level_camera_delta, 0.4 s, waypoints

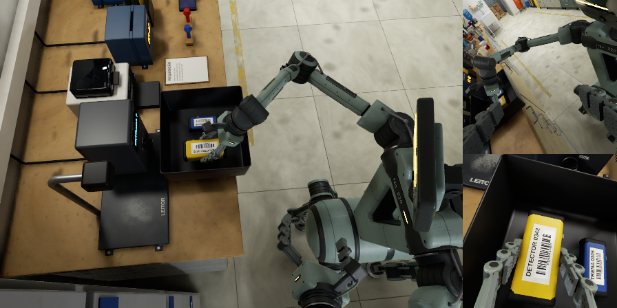R -72 900 410, -54 84 -5, -9 0 100, 59. L 175 676 125, 14 54 83, 90 27 -33, 116. Camera 960, 1 92 40, 100 -1 0

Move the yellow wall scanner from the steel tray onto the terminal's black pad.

R500460500500500500489 L500461500500500500500
